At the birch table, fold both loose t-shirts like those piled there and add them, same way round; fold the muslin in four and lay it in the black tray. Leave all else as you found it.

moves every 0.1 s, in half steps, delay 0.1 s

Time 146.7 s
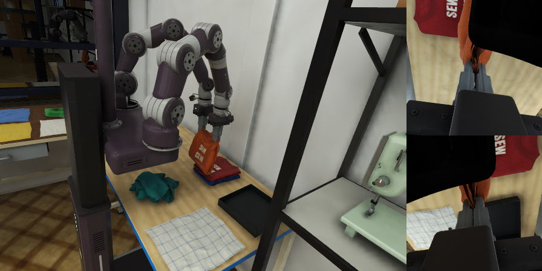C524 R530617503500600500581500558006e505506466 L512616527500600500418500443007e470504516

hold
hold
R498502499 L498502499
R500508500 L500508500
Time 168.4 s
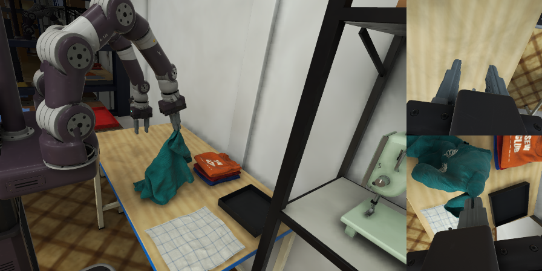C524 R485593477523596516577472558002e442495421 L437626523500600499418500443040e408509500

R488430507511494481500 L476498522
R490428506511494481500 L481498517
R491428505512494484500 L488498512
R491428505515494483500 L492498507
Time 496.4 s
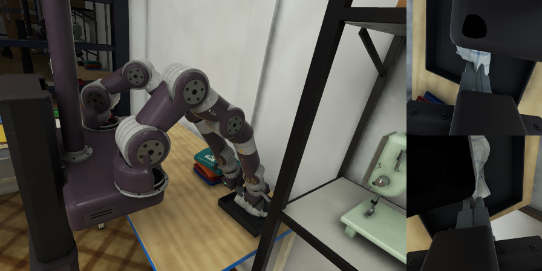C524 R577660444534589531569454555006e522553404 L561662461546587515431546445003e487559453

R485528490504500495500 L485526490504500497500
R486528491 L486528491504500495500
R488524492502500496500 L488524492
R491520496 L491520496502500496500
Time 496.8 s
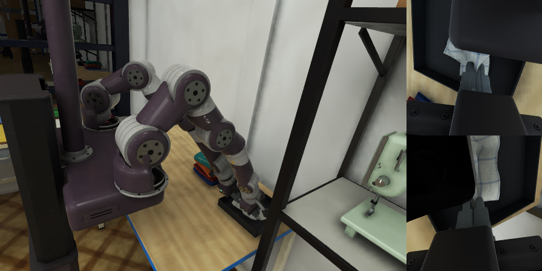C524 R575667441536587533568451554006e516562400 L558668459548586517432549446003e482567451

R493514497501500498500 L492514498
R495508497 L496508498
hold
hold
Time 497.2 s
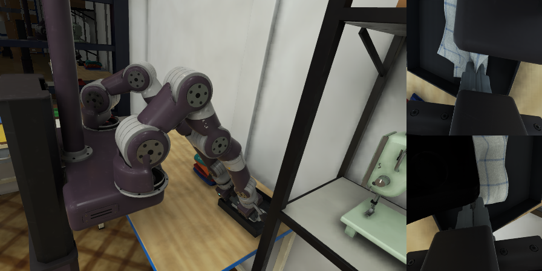C524 R573670441537587534568450554006e514566398 L557671458549585517432550446003e480571450

hold
R499490502 L497492501
R501480503 L499482502
R505468504499500502500 L505466504499500502500
R506458505498500504500 L508454506496500503500
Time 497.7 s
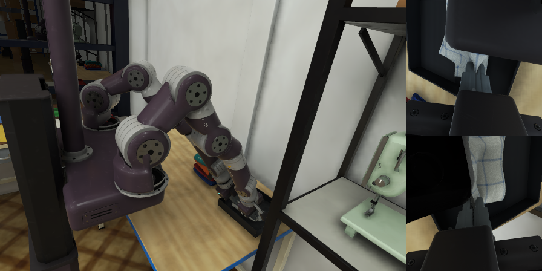C524 R574668441537587534568450554006e514565398 L557669459549585517432550446003e480570450

R510450507496500503500 L512450508496500503500
R514448509496500503500 L513450510498500504500
R516450512496500505500 L514450513498498504500
R517454515 L517452515496498505500
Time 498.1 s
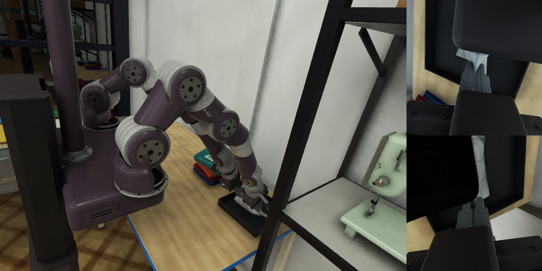C524 R577658442535588532569453555006e519553401 L560659460547587515431547445003e485559452

R520452518498500504500 L522452519
R524450520497500505500 L523452522498500504500
R525454523496500505500 L526452524498500504500
R529460527 L527458526496500503500
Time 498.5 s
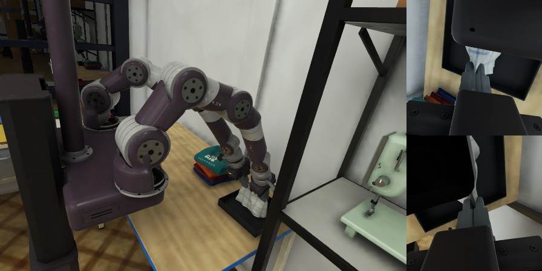C524 R582648446532590530570456556006e527541406 L565649464544589514430544444003e490548454

R533468529497498501500 L531470528
R535478530499498502500 L534480532499500502500
R540490532499500502500 L537490533
R545494537 L541496535
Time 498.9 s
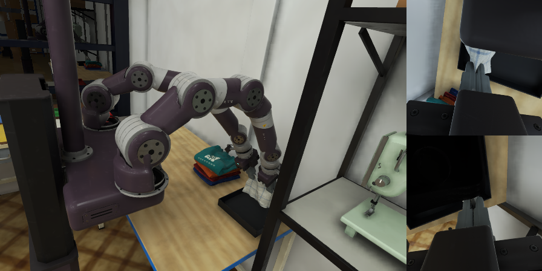C524 R589642452530591528571459557006e533536412 L573642470542590512429541443003e494546459

R543498536 L541500535
R539502534 L537504533
R528512524502500496500 L527514526
R518522518 L518524518502500496500
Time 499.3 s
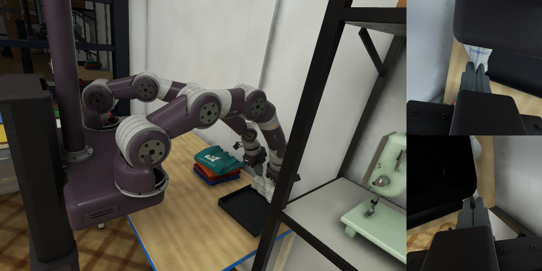C524 R599642460529592528571460557006e537544415 L582643478542590512428540443003e497558463

R510522511504500497500 L510524511503500495500
R504516506 L504516506
R499508502 L497508501
hold
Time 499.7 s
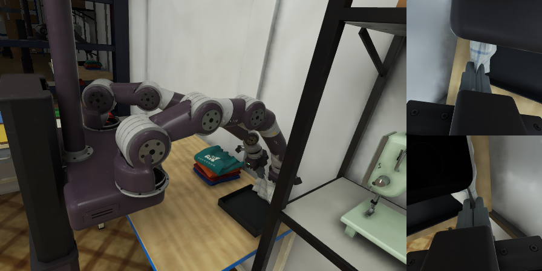C524 R602647463530591529571458557006e539551416 L586648480543589512429542444003e497568464

R498498499501500498500
hold
hold
hold
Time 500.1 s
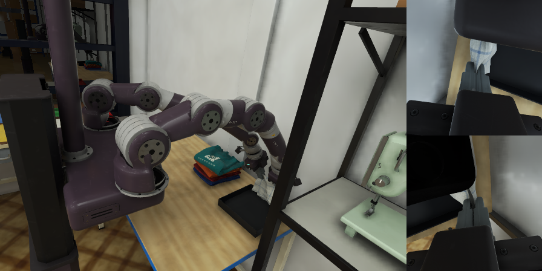C524 R602648463531590529571458557006e539552416 L586649480544589513429542444003e497569464

R496496500
L496496500
hold
hold
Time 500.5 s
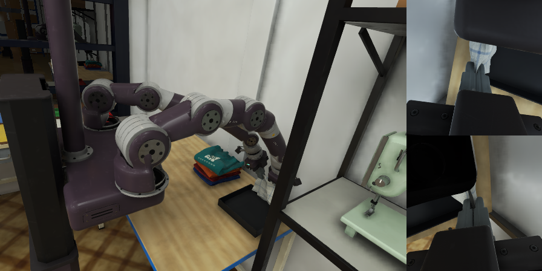C524 R602648463531590530571457557006e539552416 L586648480544589513429542444003e497569464

hold
R498502499 L496500500
R498508499 L496506500
R496512498 L496512500
R495516497 L494516499
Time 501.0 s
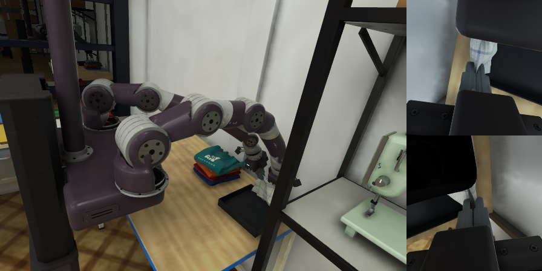C524 R602649463531590530571457557006e539553416 L586650480543589513429542444003e497570464

R487516494 L487516494
R481510489 L480510486
R474506481 L472506480
R468504474 L467504476
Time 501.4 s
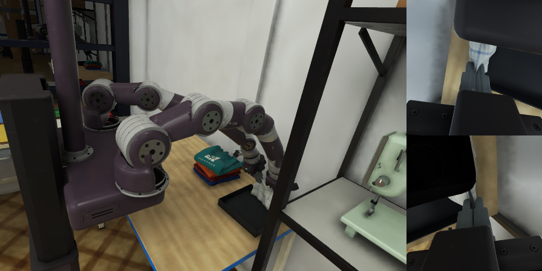C524 R600653461531590530571457557006e539553416 L583653479544589513429543443003e497569463

R467504476 L467504476
R471508477 L470506479
R472510480501500498500 L472508480501500498500
R474510481 L474510481
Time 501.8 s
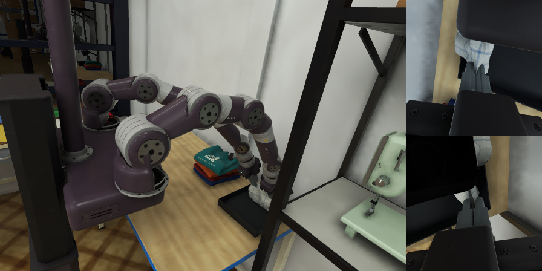C524 R593654456531590530570457556006e537550414 L577655474544589513430543444003e496562461

R474510481 L474510481
R472510480501500498500 L474510481
R474512481 L474512481501500498500
R475514482501500498500 L474514481504500497500
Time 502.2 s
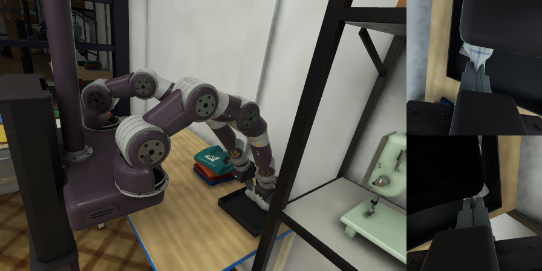C524 R588657452532590530570456556006e533551411 L572658469545589513430544444003e495559458

R475516482501500498500 L475516482
R475516482502500496500 L477516483501500498500
R477516483 L477516483502500496500
R476516484503500499500 L476516484
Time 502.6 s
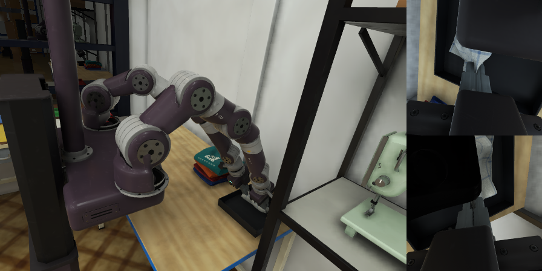C524 R583661448534589531569454556006e527555407 L567662465546588515430546445003e492561455

R475516484504500497500 L476516484502500496500
R475516482 L476516484
R477516483502500496500 L477516483502500496500
R476516484 L477516483
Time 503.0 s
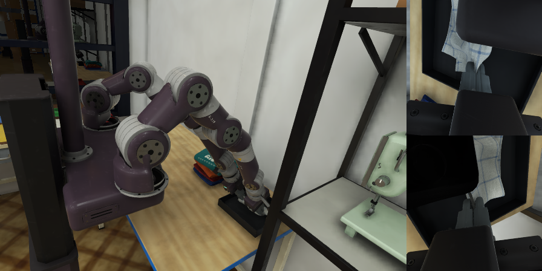C524 R579665444535588533568452555006e521560402 L562666462548586516431548445003e486565453

R478514485501500498500 L478516485504500497500
R483512490501500498500 L481512489
R488508492501500498500 L486508491
R492504494501500498500 L491504496
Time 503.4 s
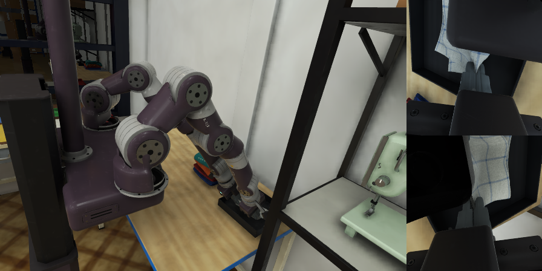C524 R575669441537587534568450554006e515565399 L558669459549585518432550446003e481570450

hold
R496498500
hold
hold
R498498499500500500508 L498498499500500500511
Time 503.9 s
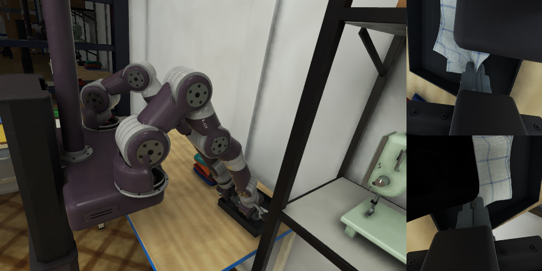C524 R574669440537586534568450554006e514566398 L558670458549585517432550446003e480571450

hold
hold
R497498501 L497498501
R497498501500500500510 L497498501501500498510
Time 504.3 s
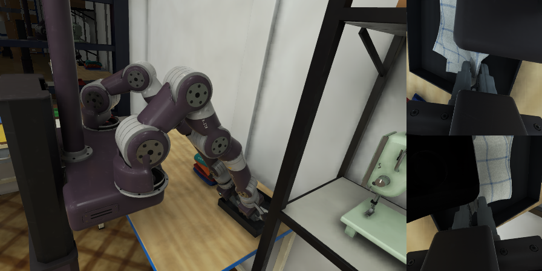C524 R574669440537587534568450554014e514566398 L558670458549585517432550446014e480571450

R496496500 L497496501
R496494498500500500504 L496494500498500499504
R495490497 L495490497497500501500
R491486496496500503500 L493486497498500504500
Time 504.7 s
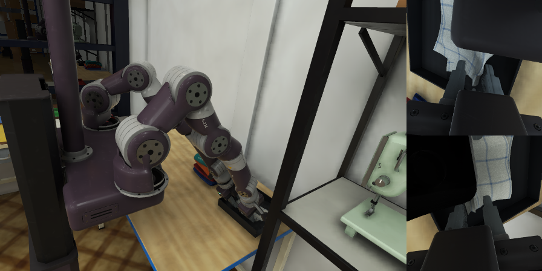C524 R574669440537587534568450554028e514566398 L557669458549585517432550446028e480571450

R489480495496500505500 L487480494497500505500
R487474494496500505500 L486476491496500505500
R483470490495500506500 L485470490495500506500
R481464489494500508503 L480464491494500508500
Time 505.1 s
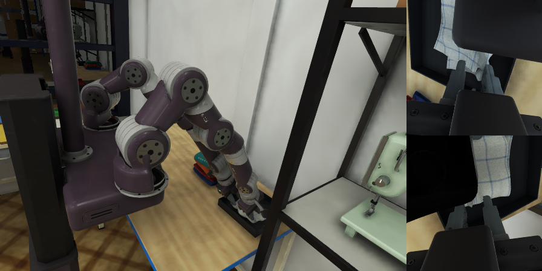C524 R572665439535588532569453555028e515559399 L556666457547587515431547445028e481564450

R483468494494500508500 L482468496495500506500
R486472502495500506504 L483472503495500506506
R482468505495500506500 L476466509494500508500
R476456504494500508504 L470456512493500510506
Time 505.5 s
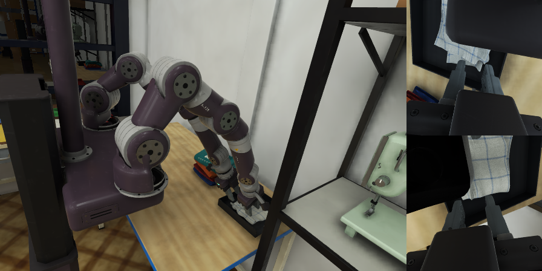C524 R569658438530591528571459557034e518549401 L552659456542590512429541443032e483554450

R473450505491500509500 L464452514491500509500
R471452504490500511500 L462452515491500509500
R469454505492500512500 L463454518493500510500
R471456504493500510500 L463456518493500510500
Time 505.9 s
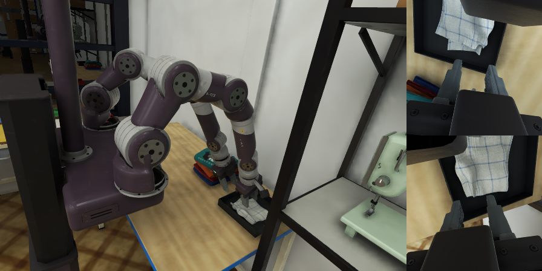C524 R564648439524594523574467559038e522534406 L546649459536593506426533441038e486537454

R471458504493500510500 L460458519493502510500
R469458505493502510503 L459460520493502510503
R467458504494502508500 L460460519494502508500
R467460504494502508500 L457458520494502508500
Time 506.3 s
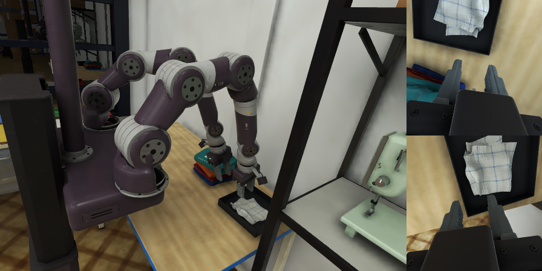C524 R558639440517597518577476560041e523520411 L538640463529596501424524440039e485524459

R468462502494502508500 L456460523493502510500
R468466502494502508500 L458464522494504508500
R476472504495502506500 L467474518497502507500
R484480501496502505500 L476484513497500505500
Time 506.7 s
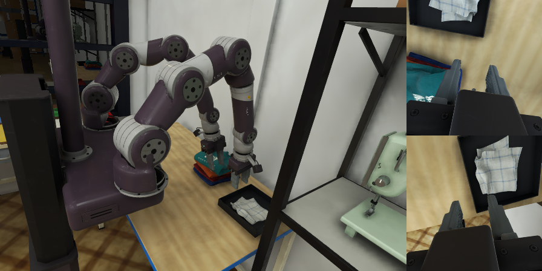C524 R551630441511598513579483559041e519512412 L529631468524597496421517441041e478516463

L488492507
L496496500
L498498499
hold
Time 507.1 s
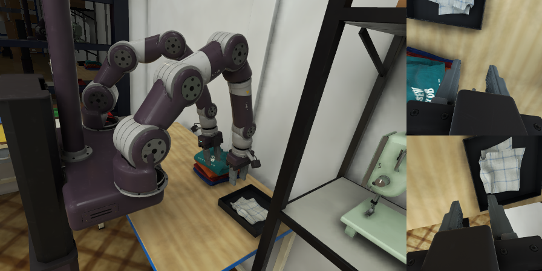C524 R549628441509599511580486559041e518510412 L526629470522597495421515441041e476514464

hold
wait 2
L500500500
hold
hold
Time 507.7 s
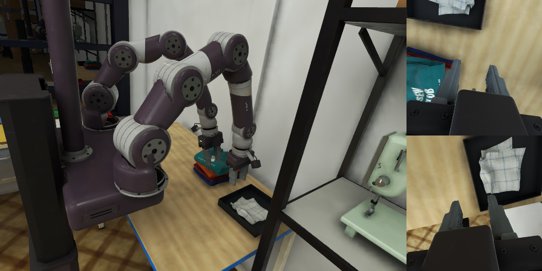C524 R549628441509599511580486559041e518510412 L526629470522597495421514441041e476514465

hold
B504500500
B515500500
B529500500
B537500500
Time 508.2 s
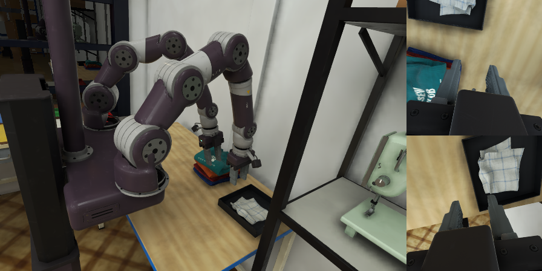C524 R550628442510599512579485559041e520511414 L527628471522597495421515441041e479514466

B536500500
R501500503 B526500500
hold
hold
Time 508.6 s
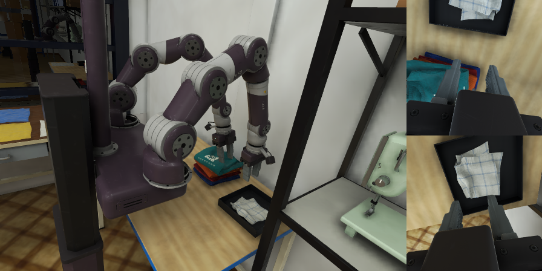C524 R565629452509599511580487559041e532511422 L542630481521598494421514441041e491514474

hold
hold
hold
hold
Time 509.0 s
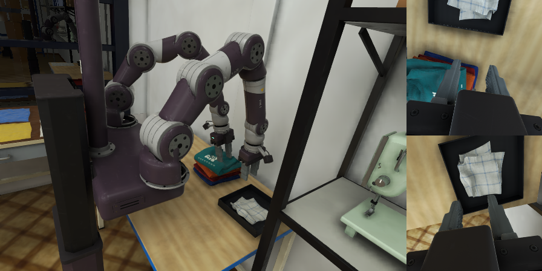C524 R562627450510599512579485559041e532510422 L539628478522597495421515441041e490514474

hold
hold
hold
hold
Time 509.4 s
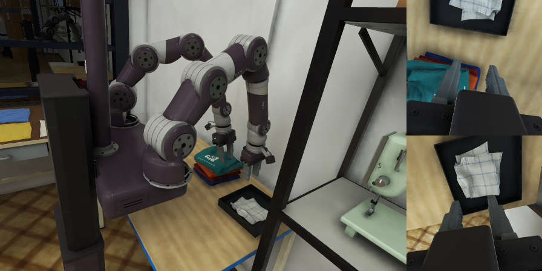C524 R564628451509599511580486559041e532510422 L541629480522598495421514441041e490514474

R503506508499504502500 L493498501501500503500
R508514515498508504500 L487498505500500504503
R510524525496514503500 L474498508501500507500
R511534532496518505500 L463496509504500511500
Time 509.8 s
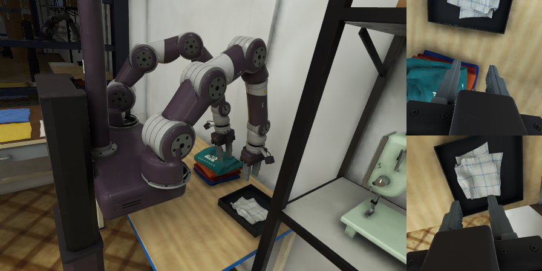C524 R564630452508599510581487557041e533512423 L539629480520598495421513441043e490514475

R511538536495522506500 L455494510503502512500
R512542535495522506503 L455494512502500514503
R513544533496522505500 L455494512503500512500
R511544532496522505500 L454494513503500512503
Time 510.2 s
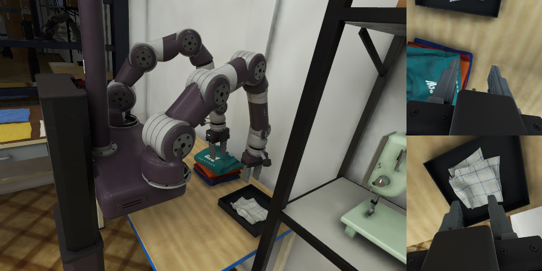C524 R567638460505600505590494544044e537523431 L530628482511599497419507441047e488511475

R508544530496522505500 L451494514504500515500
R507546528496522505500 L450492516503502512503
R508548526498518504500 L448492515503502508500
R509548524500512500500 L448494515502500505503
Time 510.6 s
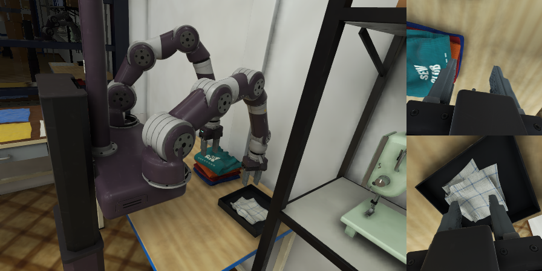C524 R570649467501600500596499528044e540536437 L520627486502600499419501442053e485508477

R507550523501510498500 L448492517
R505552522503510499500 L446492521500500500503
R504552520503510499500 L445492523
R503550517501508498500 L448492522
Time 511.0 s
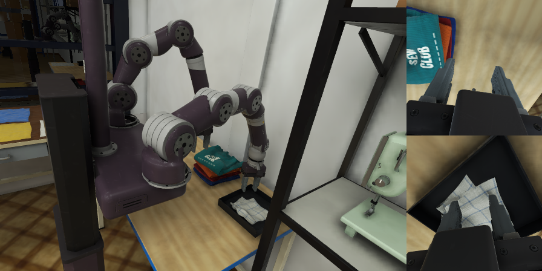C524 R572661472500600499598500519044e541549440 L509625490500600500419500442059e479505479

R503538512501506498500 L459494516
R502524505 L473496509
R499510502502502501500 L486496502
L496498500
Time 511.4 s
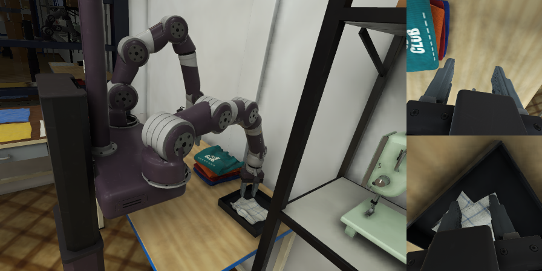C524 R572670475500600499599500514044e541560442 L500624494501600499419500442059e474502482

hold
hold
hold
L499498497
hold
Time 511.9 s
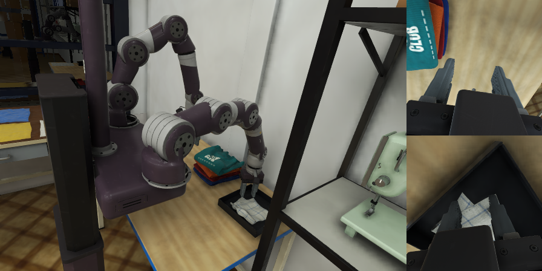C524 R572670475500600500599500513044e541560442 L499624494500600500418500442059e474502482

L500498496
hold
hold
hold
R499508497
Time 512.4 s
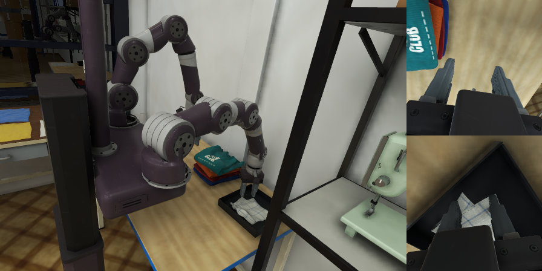C524 R572670475500600500599500513044e541560442 L500624494500600500418500442059e474502482

R499518497
R498518499
R500514500
R500510500
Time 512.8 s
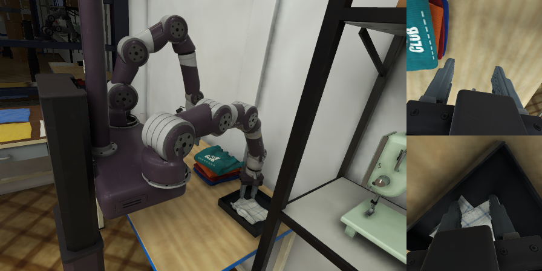C524 R572673475500600500599500513044e542563442 L500624494500600500419500442059e474502482

R499506497 L498498499
hold
R496502498
R498502499
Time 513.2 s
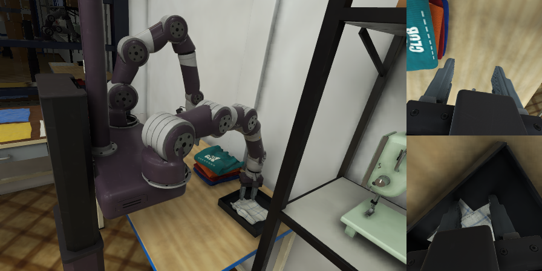C524 R573675475500600500599500513044e542565442 L499624494500600500419500442059e474502482

hold
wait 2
R499504497501500498495
hold
R501504498500500500495
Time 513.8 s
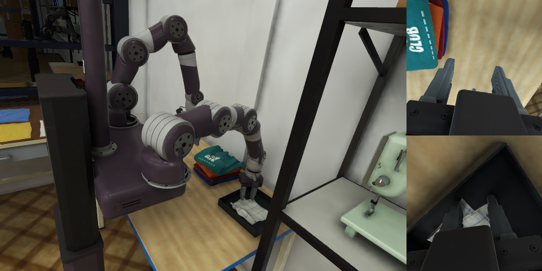C524 R573675475500600500599500513039e542565442 L499624494500600500419500442059e474502482

R503504499
R503504499501500498496
R503504499
R501504498500500500496
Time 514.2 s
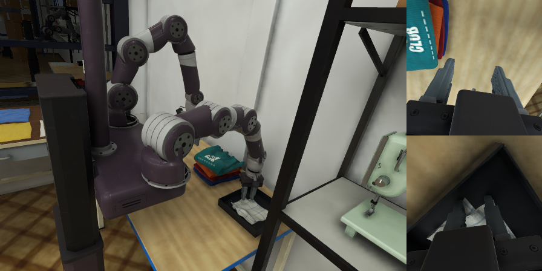C524 R573675476500600500599500513031e542566442 L499624494500600500419500442059e474502482

R501504498
R504504497500500500495
hold
R503504499501500498497
